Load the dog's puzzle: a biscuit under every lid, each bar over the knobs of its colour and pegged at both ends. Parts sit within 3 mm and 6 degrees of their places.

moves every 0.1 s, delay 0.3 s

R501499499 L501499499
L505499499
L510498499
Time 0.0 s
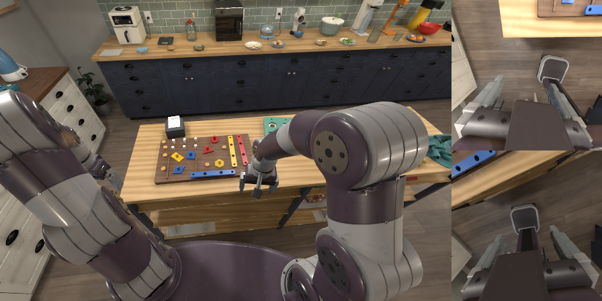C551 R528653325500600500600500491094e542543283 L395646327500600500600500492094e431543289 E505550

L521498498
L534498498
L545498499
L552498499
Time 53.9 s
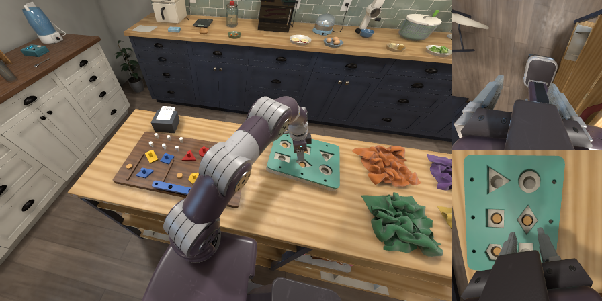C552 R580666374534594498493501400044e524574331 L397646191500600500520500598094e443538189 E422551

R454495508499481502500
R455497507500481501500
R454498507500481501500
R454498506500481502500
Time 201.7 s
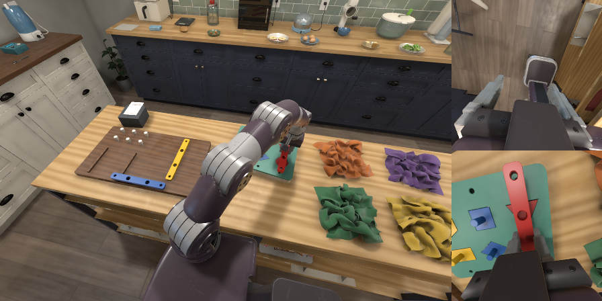C552 R570673383504599512593501464029e529581332 L396646190500600500520500598094e443538189 E422551

R499504499
R499504499
R499504499
R499504499
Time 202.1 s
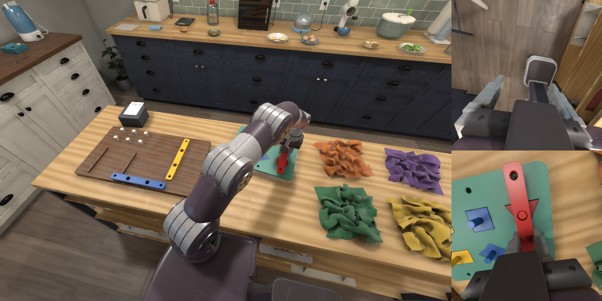C552 R570675383504599512593501464029e529583332 L396646190500600500520500598094e443538189 E422551

R499504499
R499504499
R499504499
R499504499
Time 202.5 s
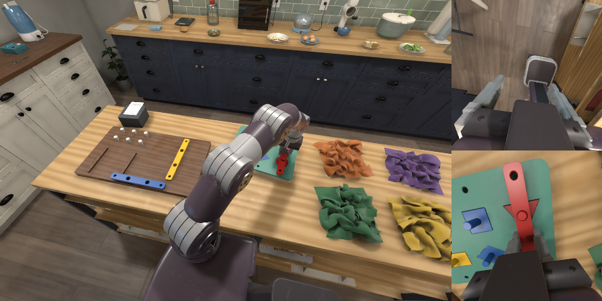C552 R571678383504599512593501464029e529584333 L396646190500600500520500598094e443538189 E422551

R499503499
hold
hold
hold
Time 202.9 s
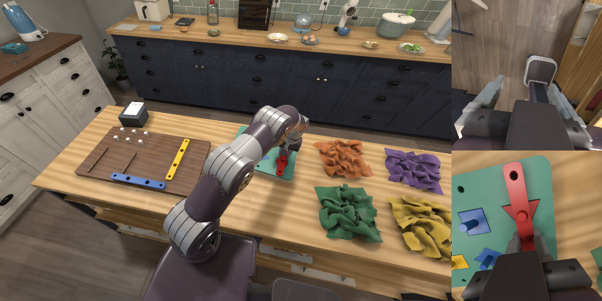C552 R571679383504599512593501464029e530585333 L396646190500600500520500598094e443538189 E422551

R499499500500500500500
hold
hold
hold
R499499498500500500519
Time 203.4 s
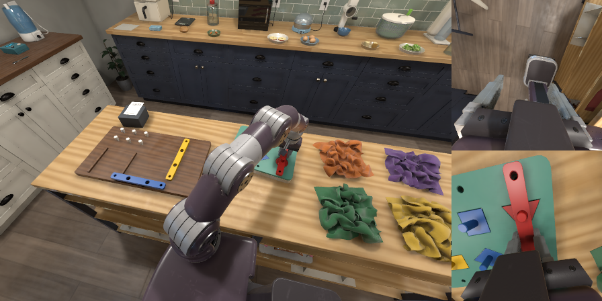C552 R571679384504599512593501464029e530585333 L397646191500600500520500598094e443538189 E422551

hold
R500499499
hold
hold
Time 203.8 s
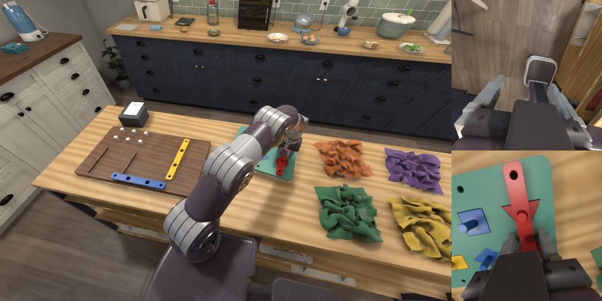C552 R571679383504599512593501464048e530585333 L396646190500600500520500598094e443538189 E422551

R499495499
R498490499
R492480499
R484470499501499500500
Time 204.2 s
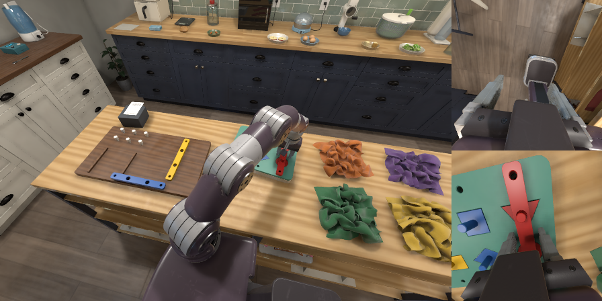C552 R571679383504599511593501464048e530585333 L396646190500600500520500598094e443538189 E422551

R471468499
R458474498499498500500
R448481498
R444487499499498500500
